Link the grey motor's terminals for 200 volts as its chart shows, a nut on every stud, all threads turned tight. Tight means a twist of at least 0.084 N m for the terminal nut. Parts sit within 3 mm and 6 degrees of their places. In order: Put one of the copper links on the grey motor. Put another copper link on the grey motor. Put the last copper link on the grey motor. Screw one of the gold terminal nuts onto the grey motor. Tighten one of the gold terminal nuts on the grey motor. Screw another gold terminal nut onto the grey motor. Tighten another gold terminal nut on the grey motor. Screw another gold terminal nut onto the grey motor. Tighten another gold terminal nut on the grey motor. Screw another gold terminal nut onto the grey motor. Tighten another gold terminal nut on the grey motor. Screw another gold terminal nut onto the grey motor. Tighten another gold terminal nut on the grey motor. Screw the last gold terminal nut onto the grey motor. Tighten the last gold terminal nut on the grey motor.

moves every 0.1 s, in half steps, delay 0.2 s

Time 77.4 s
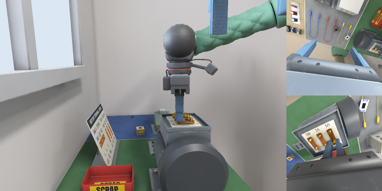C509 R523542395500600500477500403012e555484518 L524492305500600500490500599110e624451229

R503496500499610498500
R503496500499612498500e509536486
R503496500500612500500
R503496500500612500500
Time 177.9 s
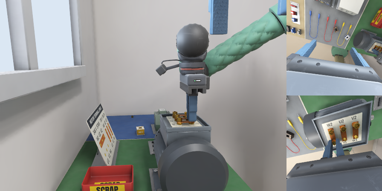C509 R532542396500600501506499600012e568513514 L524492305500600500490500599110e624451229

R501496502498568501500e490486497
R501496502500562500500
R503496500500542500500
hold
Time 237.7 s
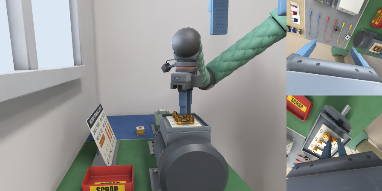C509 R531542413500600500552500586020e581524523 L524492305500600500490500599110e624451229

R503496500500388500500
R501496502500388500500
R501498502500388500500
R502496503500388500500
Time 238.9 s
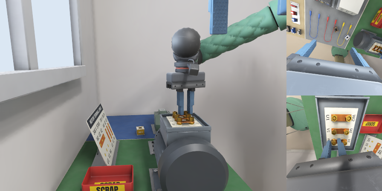C509 R531542413500600500408500461020e568495533 L524492305500600500490500599110e624451229

R501496502500390500500
R503498500500410500480
R501498502500454500500
hold
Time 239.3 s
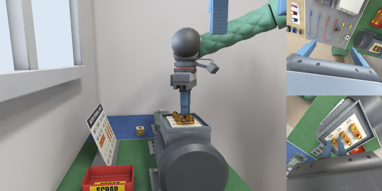C509 R531542413500600500465500406020e565488535 L524492305500600500490500599110e624451229

R501496502
hold
hold
R501496502498548501500
R501496502498594501500e506526491
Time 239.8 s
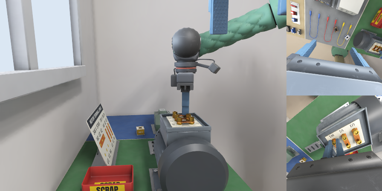C509 R531542413500600501477501403012e564486535 L524492305500600500490500599110e624451229

R501496502498614501500
R501496502500614500500
R501496502500614500500
R501496502498614501500
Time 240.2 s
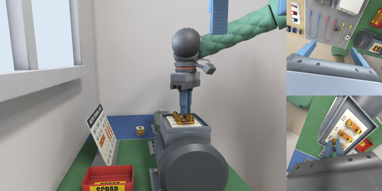C509 R531542413500600500429500430012e566490534 L524492305500600500490500599110e624451229

R501496502498614501500
R501496502498614501500e510536483
R500496500498614501500
R500496500498616501500
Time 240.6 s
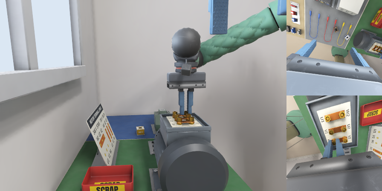C509 R531542413500600500400500507012e569499533 L524492305500600500490500599110e624451229

R500496500498612501500
R500496500498612501500
R500496500498614501500e515544477
R501496502498610501500e512534479
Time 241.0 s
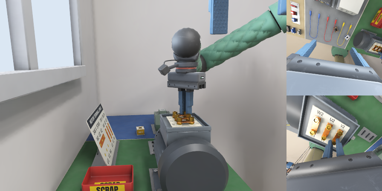C509 R532542413500600500439500579012e573507530 L524492305500600500490500599110e624451229

R501496502498594501500e497500492
R501496502498576501500e481466504
R500496503498566501500e481468504
R500496503500564500500e483474500
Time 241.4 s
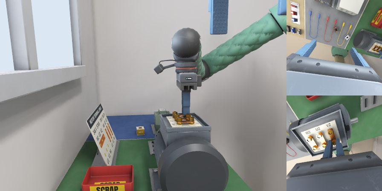C509 R532543413500600500513500599012e575513528 L524492305500600500490500599110e624451229

R500496503500566500500e489488495
R501496502500562500500
R501496502500540500500
hold
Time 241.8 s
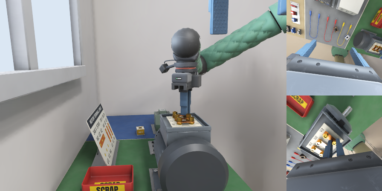C509 R531543413500600500558500582013e573507530 L524492305500600500490500599110e624451229

R503496500500504503500
hold
hold
R503496500499500498510
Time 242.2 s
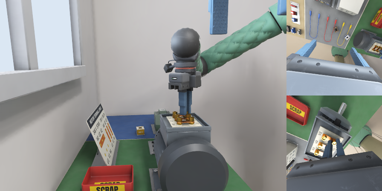C509 R531542413500600500571500570013e574509530 L524492305500600500490500599110e624451229

R503496500499500498506
hold
hold
R502492503
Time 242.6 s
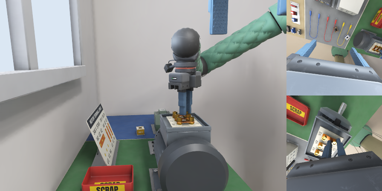C509 R531542413500600500572500569024e574509530 L524492305500600500490500599110e624451229

R502468503e483476497
R502440503e467442502
R508410501e454412509
R518396501500500500540e451394511
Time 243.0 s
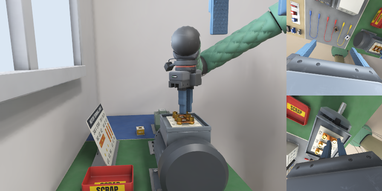C509 R531540413500600500572500570019e572507530 L524492305500600500490500599110e624451229

R531400502e458394511
R541414502e470416507
R546430501e481448501
R544450502e487460502
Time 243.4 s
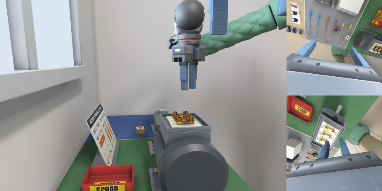C509 R535520413500600500572500570043e564486534 L524492305500600500490500599110e624451229

R531468502e489460505
R517482503e491468502
Re495488496
hold
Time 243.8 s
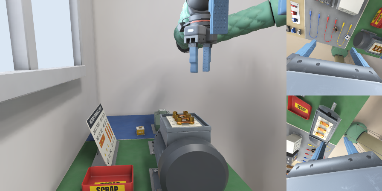C509 R543509412500600500572500570059e561475536 L524492305500600500490500599110e624451229

hold
hold
hold
hold
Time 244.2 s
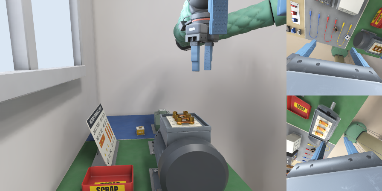C509 R544508412500600500572500570059e560473536 L524492305500600500490500599110e624451229

hold
hold
hold
hold
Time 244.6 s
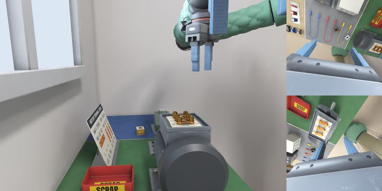C509 R544508412500600500572500570059e560473536 L524492305500600500490500599110e624451229

hold
hold
hold
hold
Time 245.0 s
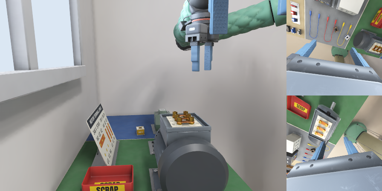C509 R544508412500600500572500570059e560473536 L524492305500600500490500599110e624451229

done
